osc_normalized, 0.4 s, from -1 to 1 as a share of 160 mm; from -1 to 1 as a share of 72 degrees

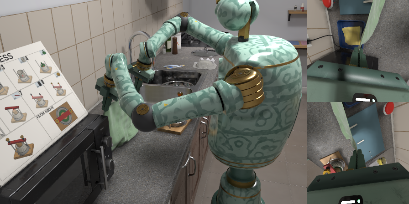R 495 -146 234, 33 -11 -94, 89 -30 34, 2. L 568 80 234, 34 -11 -93, -89 28 -36, 2. Base. Camera 128 1126 726, 20 -90 -39, -98 -21 -4

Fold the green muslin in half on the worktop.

[-0.138, 0.049, -0.091, 0.005, 0.022, -0.001, 0.99, -0.138, 0.049, -0.089, 0.006, 0.023, -0.001, 1.00, 0.000, 0.000, 0.000]
